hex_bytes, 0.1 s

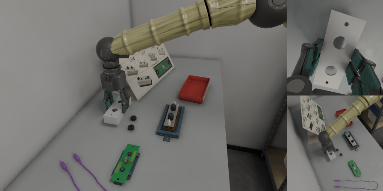R -126 440 623, 1 100 -1, 96 -1 -30, 55. Camera 498, -3 54 84, 100 5 0

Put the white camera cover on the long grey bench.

7FC7D08498008008008C3
